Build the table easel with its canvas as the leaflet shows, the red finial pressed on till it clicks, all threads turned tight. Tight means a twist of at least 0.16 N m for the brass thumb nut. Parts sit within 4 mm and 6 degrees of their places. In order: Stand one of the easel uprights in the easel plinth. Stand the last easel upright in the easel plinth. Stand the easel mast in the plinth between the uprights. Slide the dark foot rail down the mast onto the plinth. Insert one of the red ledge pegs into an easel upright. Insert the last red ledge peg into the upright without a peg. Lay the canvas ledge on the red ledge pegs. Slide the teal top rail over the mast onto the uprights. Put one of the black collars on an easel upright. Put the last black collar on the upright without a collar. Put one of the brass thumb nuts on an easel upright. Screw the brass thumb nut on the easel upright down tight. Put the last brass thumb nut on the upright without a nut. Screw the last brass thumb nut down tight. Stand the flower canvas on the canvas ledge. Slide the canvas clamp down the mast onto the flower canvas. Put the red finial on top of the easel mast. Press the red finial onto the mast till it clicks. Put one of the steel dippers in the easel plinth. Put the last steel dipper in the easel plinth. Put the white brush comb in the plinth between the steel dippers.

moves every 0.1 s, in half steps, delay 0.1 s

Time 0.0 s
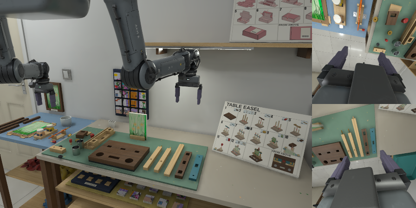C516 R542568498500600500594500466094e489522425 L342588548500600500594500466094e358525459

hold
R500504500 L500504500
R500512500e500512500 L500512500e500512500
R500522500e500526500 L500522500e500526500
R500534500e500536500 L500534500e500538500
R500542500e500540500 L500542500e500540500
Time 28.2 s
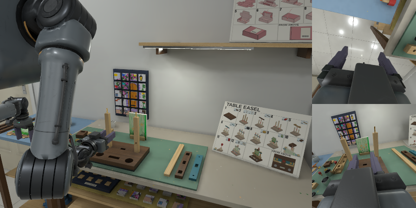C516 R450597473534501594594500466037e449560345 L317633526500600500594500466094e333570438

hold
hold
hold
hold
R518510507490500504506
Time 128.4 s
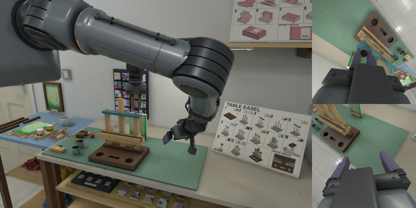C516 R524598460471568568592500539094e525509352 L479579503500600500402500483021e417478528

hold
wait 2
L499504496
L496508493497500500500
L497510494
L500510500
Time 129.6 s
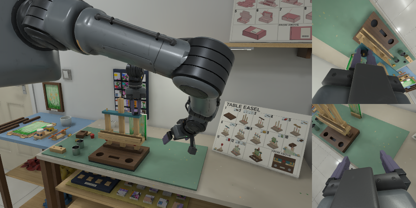C516 R524598460471568568592500539094e525509352 L478584502500600499402500483021e417481528

hold
hold
L500504500500500500514
L500502500
hold
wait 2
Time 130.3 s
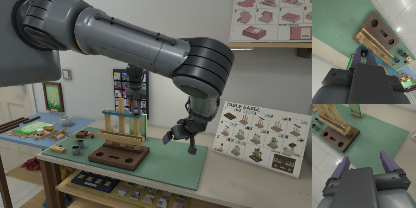C516 R524598460471568568592500539094e525509352 L478585502500600499402500483022e417482528

hold
hold
hold
hold
hold
L497474497
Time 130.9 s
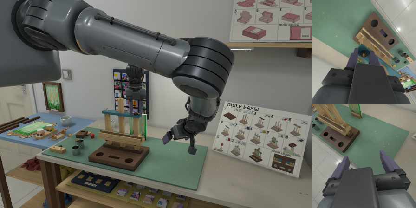C516 R524598460471568568592500539094e525509352 L478585502500600499402500483035e417482528

L496450490500502500509e493466504
L489452469500504500500e497462497
L479468442500506500500e501478496
L465488422500508500500e504496496
L454502422500510500500e507498493
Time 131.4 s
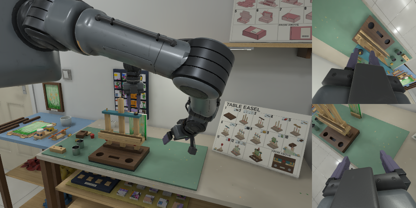C516 R524599460471568568592500539094e525509352 L475576495500600499401500485035e417476528

L435522449500512500500e490510510
L417536484500514500500
L411544515499512501500
L415546531499510501500
L416546538500510500500
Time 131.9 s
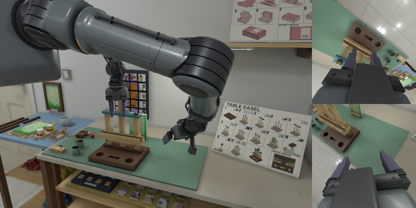C516 R524598460471568568592500539094e525508352 L456582485500600499400500496044e411479533

L414546538501510501500e439516538
L414546538500510500500e439516532
L416546538500510500500
L416544538500510500500
L415544536500510500500e407540531
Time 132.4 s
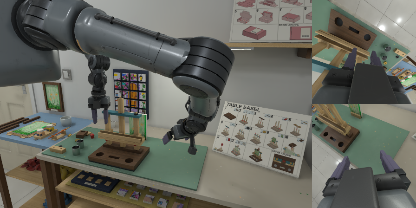C516 R524598460471568568592500539094e525509352 L433595496500600500400500506044e393485543

L414546538500510500500e390556525
L414548538500510500500e385554515
L414546538500510500500e378550505
L415544539500512500500e381536497
L415546536500512500500e388530487
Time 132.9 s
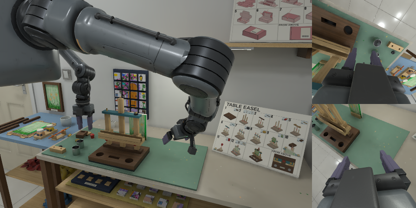C516 R524598460471568568592500539094e525508352 L409608506500600499401500516044e363498549

L415546536501510501500e393522483
L414546538500510500500e395516474
L415546539501510499500e405506473
L416544538501510499500e420498473
L418544536500510500500e428500470
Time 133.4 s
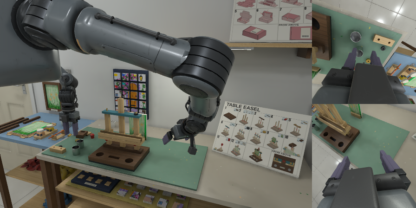C516 R524598460471568568592500539094e525509352 L385621517500600500403500526044e334503544

L425540532500510500500
L435534528500508500500
L456522521500506500500
L473514513
L484510507501502499500
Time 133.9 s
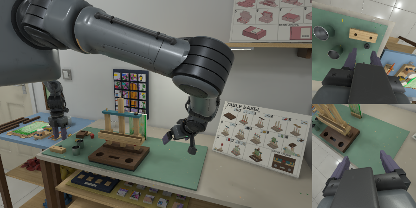C516 R524598460471568568592500539094e525508352 L367631526500600500406500533044e320502538

L490506504
L496502501500500500500
hold
hold
hold
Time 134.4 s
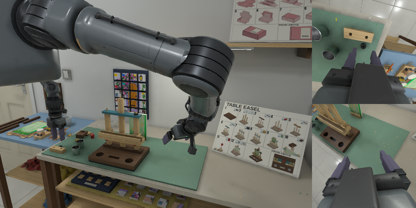C516 R524598460471568568592500539094e525508352 L364632527500600500406500534044e319502537

hold
L503526500
L504550499
L504556499
L503548500e524536502
L500528500e508524497
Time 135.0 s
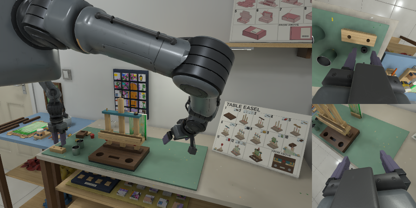C516 R524598460472568568592500539094e525508352 L365641527500600500406500534044e324507539

hold
hold
L500500500500500500460
L500502500500500500460
L500502500500500500460
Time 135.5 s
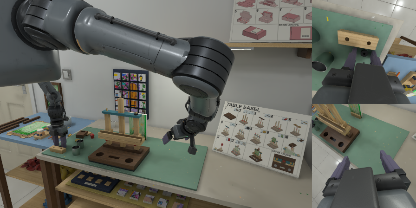C516 R524598460471568568592500539094e525509352 L365644527500600500406500534044e325510539

L500500500
L500500500500500500462
hold
hold
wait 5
L501476499
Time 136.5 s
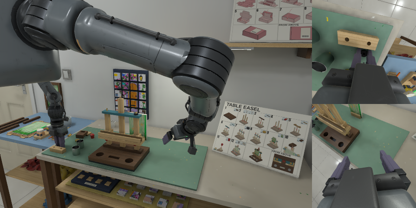C516 R524598460471568568592500539094e525509352 L365645527500600500406500534020e326510539

L507452499
L521442499
L540442497
L561438493
L569434490
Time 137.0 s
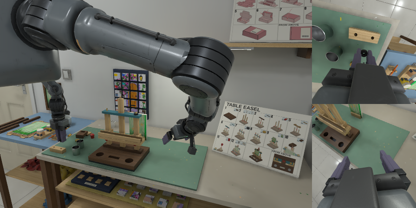C516 R524598460471568568592500539094e525509352 L370633526500600500406500534020e322505538

L575432490
L575434490
L575434490
L575432490e558486524
L576432492
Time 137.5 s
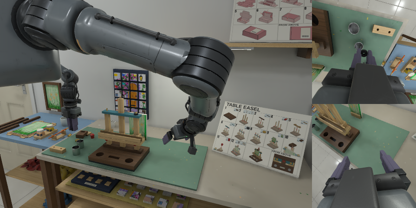C516 R524598460471568568592500539094e525509352 L390614523500600500406500534020e331503543

L576432492
L575434490
L575432490
L575432490e576466514
L575432490e583440513
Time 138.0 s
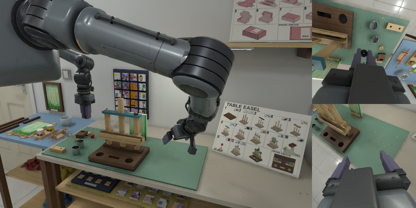C516 R524598460471568568592500539094e525508352 L411594521500600500406500534020e349498548

L576432492e586424507
Re500498500 L576436492e581426499
L572454490e575436493
L564478490e568462489
L545498495e545488492
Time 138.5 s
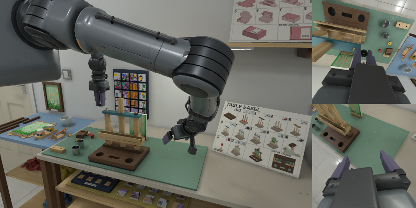C516 R524598460471568568592500539094e525508352 L432577518500600500406500534020e372480549

L524512496
L508514497
L503510500
hold
L500502500
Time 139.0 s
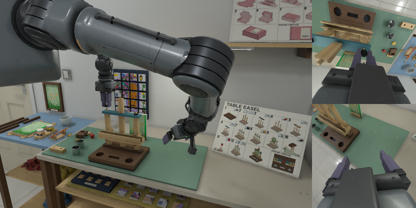C516 R524598460471568568592500539094e525508352 L438579517500600500406500534020e379480548

hold
hold
hold
L500504500
L500508500
L500510500
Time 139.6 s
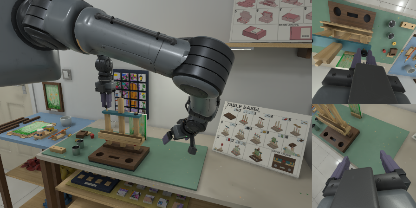C516 R524598460471568568592500539094e525508352 L438580517500600500406500534020e379480548

L500510500
L500514500
L500516500
L500516500
L500514500
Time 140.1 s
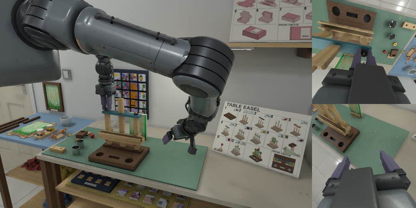C516 R524598460471568568592500539094e525508352 L438584517500600500406500534020e380482548

L500508500
L499504499
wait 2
L499504499500500500515
hold
L499502499
hold
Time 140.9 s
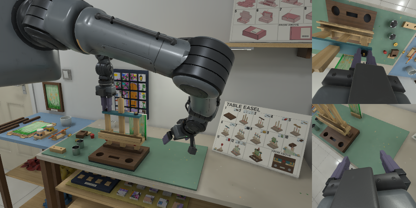C516 R524598460471568568592500539094e525508352 L438585517500600500406500534021e380483548

hold
hold
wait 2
L499474501
L492452503500500500514
L470452515
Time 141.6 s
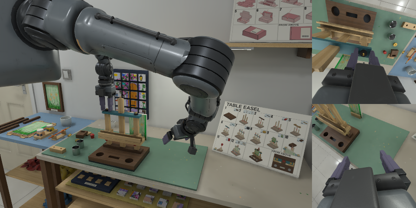C516 R524598460471568568592500539094e525508352 L438583517500600500406500534035e379482548

L446468528
L426494536e418492508
L418518539e409504505
L423546536e422522501
L433568532
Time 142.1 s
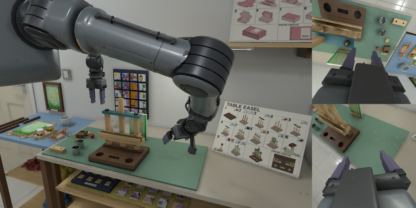C516 R524598460471568568592500539094e525508352 L423577525500600500406500534049e360479550

L442576529
L443580528
L445580527
L445582527
L443582528e458540488
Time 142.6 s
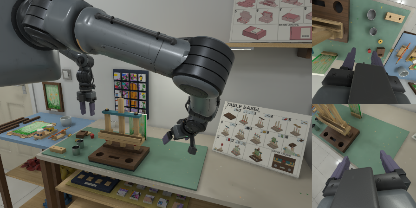C516 R524598460471568568592500539094e525508352 L406598533500600500406500534049e346489549

L443580528
L443580528
L448578527e475534489
L453570524e477534489
L460558520
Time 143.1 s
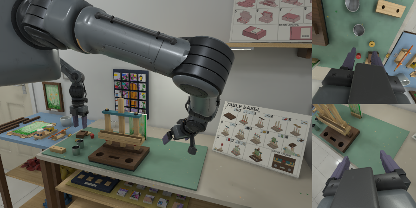C516 R524598460471568568592500539094e525508352 L391621541500600500406500534049e337499546

L472540514
L482524510
L489514506
L494510503
hold
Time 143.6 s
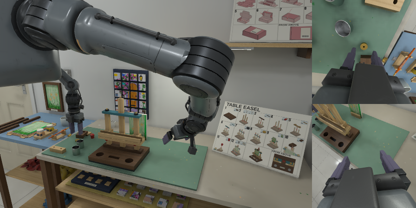C516 R524598460471568568592500539094e525508352 L383631545500600500406500534049e335504544

hold
hold
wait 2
L501526499
L503552500
L503556497
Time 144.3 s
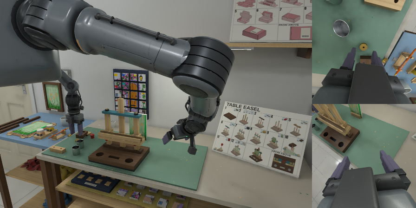C516 R524598460471568568592500539094e525508352 L383634545500600500406500534049e337505544

L501548499
L500528500
hold
hold
L500500500500500500460
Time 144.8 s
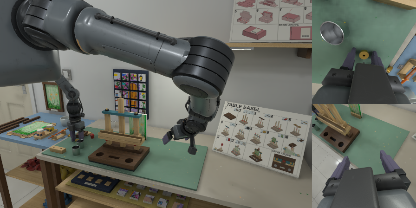C516 R524598460471568568592500539094e525508352 L383644545500600500406500534049e342512544

L500500500500500500460
L500500500500500500460
hold
hold
L500500500500500500465
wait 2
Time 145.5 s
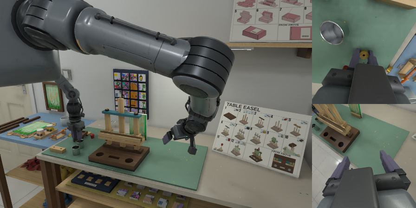C516 R524598460471568568592500539094e525508352 L383644545500600500406500534027e342512544

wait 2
L501476499
L506452494
L518442485500496500500
L534444469500494500500e501474507
L550442454499492501500
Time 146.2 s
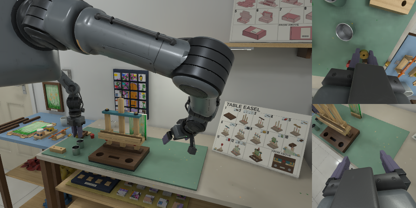C516 R524598460471568568592500539094e525508352 L386634542500600501405500532027e338507544

L557438447499488501500
L558438442500488500500
L561438442500490500500
L561438442499490501500
L562438444499488501500
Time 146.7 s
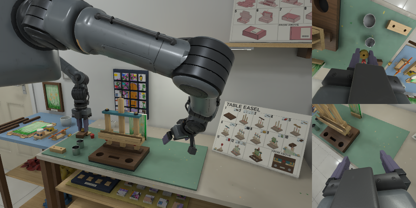C516 R524598460471568568592500539094e525508352 L402617527500600500403500523027e344503547

L560438444500488500500e562488509
L560436444500488500500e568482509
L561436445500488500500e575484505
L560438444500490500500e579484500
L561438442499490501500e588470498
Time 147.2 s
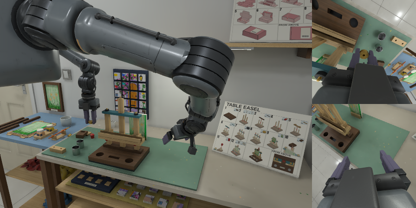C516 R524598460471568568592500539094e525508352 L419599511500600501401500512027e362499549

L562438444499488501500e595452493
L565438447500486500500e599434486
Re500502500 L568442452500486500500e598428476
L578448465500486500500e586438471
L589456479500486500500e575458468
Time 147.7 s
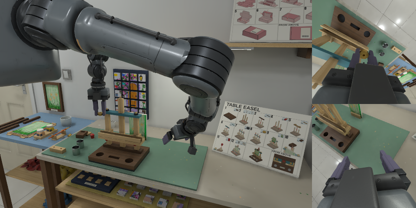C516 R524598460471568568592500539094e525508352 L437582496500600500400500500027e388485545

L596470495500488500500e565476469
L599482509499490499500e558474465
L600492522499490499500e555472462
L597496530500490500500
L589496530501490499500
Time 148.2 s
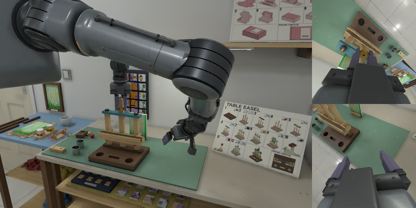C516 R524598460471568568592500539094e525509352 L464576497500600500401500489027e407476535

L572502524501490499500
L545508517
L524514510
L510514504
L503512500
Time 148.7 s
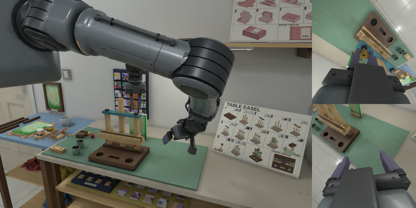C516 R524598460471568568592500539094e525509352 L478578502500600500401500483027e416478528

L500506500500498500500
hold
hold
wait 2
L500500500497500500500
L500502500
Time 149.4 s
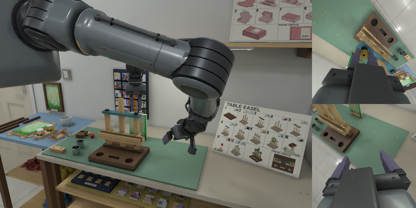C516 R524598460471568568592500539094e525509352 L478579502500600500402500482027e417479528

L500506500
L499508499
L499508499
L500508500500508500500
L500506500500544500500
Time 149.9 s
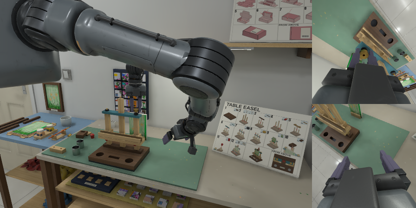C516 R524598460471568568592500539094e525509352 L478581502500600499402500482027e416480528

L500502500500582500500e507470490
L500500500499598499500
L500500500499602499500
L500500500501602499500
L500500500501600499500
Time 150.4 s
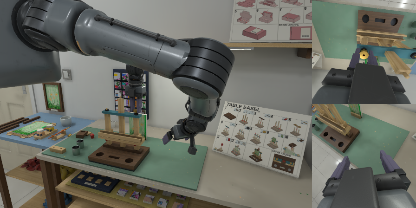C516 R524598460471568568592500539094e525509352 L478581502500600499415500552027e418474526

L500500500501602499500e511468483
L500500500499602499500
L500500500500600500500e504488493
L500500500500602500500e499504501
L500500500500602500500e500500500
